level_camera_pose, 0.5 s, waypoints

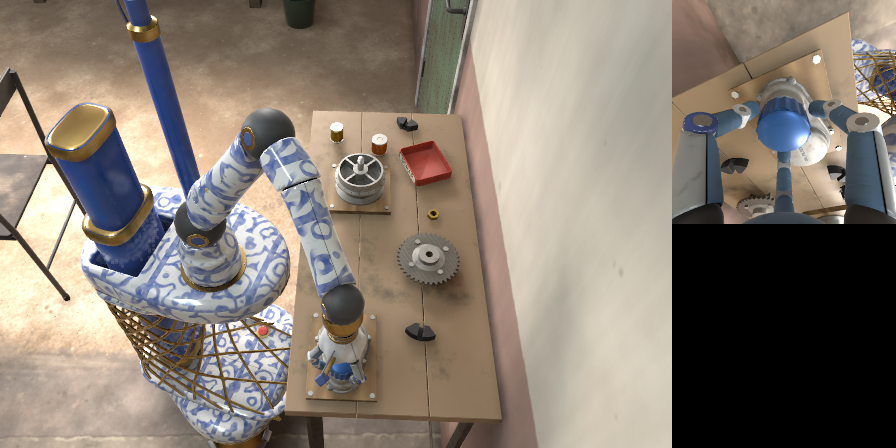R 12 1124 487, 0 100 0, -57 0 82, 64, tips 0 -39 146, 34 20 146, -35 20 146. Base. Camera 1202, 0 80 60, 100 0 0
R503781372500600500443500582064t500500500i500500500m500500500 B500500500

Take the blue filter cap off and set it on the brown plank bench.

R503781372500600500443500582036t500535486i458476478m541476479
